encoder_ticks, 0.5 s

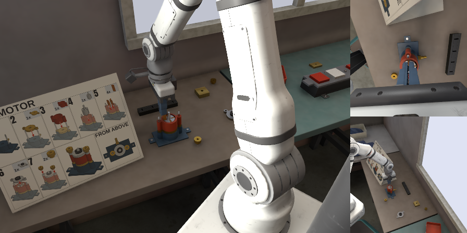R joints 16 17 126 0 37 -78, 450 -116 123, 0 0 -100, 88 -48 0, 2. Torso joints 496. Camera -44 389 698, 50 -57 -65, -77 -64 -3
2235,2240,3480,2045,2471,1166,2,496

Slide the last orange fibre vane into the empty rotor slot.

2237,2250,3483,2045,2458,1164,3,496
